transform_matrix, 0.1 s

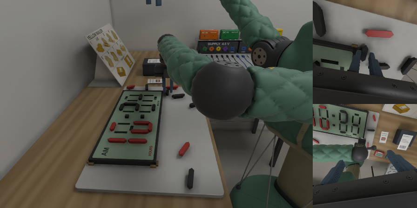R 555 -419 408, 0 0 -100, 0 -100 0, 110. L 510 -381 38, 0 0 -100, -91 41 0, 21. Camera 832 403 450, -28 -82 -50, -94 33 -3
right matrix: 1.000 0.000 -0.002 0.555 0.000 -1.000 0.001 -0.419 -0.002 -0.001 -1.000 0.408; gripper: 0.110
left matrix: -0.414 -0.910 -0.005 0.510 -0.910 0.414 0.001 -0.381 0.001 0.005 -1.000 0.038; gripper: 0.021

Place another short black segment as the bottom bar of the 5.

right matrix: 1.000 0.000 -0.002 0.555 0.000 -1.000 0.002 -0.419 -0.002 -0.002 -1.000 0.408
left matrix: -0.414 -0.910 -0.006 0.510 -0.910 0.414 0.002 -0.382 0.000 0.006 -1.000 0.036; gripper: 0.000
